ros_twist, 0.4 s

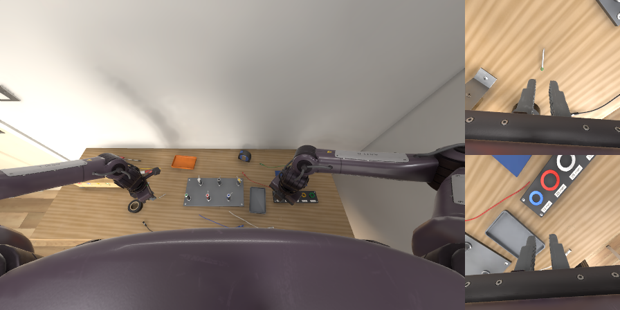R 332 -201 114, 0 0 -100, -71 -71 0, 19. L 356 383 62, -1 0 -100, -80 -60 1, 19. Base. Head 0 57. Camera 124 2 785, 54 0 -84, 0 -100 0

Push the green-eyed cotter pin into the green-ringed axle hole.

right_twist: {linear: {x: 0.001, y: -0.001, z: -0.001}, angular: {x: 0.00, y: 0.00, z: 0.00}}
right_gripper: {position: 0.019}
left_twist: {linear: {x: -0.001, y: 0.009, z: -0.028}, angular: {x: 0.00, y: 0.00, z: -0.02}}
left_gripper: {position: 0.019}
cmd_vel: {linear: {x: 0.000, y: 0.000}, angular: {z: 0.000}}
head: {pan: 0.00, tilt: 0.00}
